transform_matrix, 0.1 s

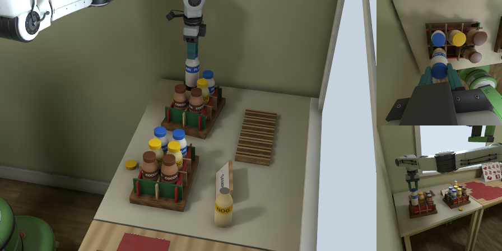R 822 361 1041, 0 0 -100, -21 -98 0, 38. Base. Camera 820 -1296 2029, -1 78 -63, 100 1 0
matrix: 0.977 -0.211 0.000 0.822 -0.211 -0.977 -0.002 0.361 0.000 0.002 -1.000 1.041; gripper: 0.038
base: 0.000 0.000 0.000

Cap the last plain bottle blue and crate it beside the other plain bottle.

matrix: 0.977 -0.211 -0.001 0.822 -0.211 -0.977 -0.002 0.361 0.000 0.002 -1.000 1.034; gripper: 0.000
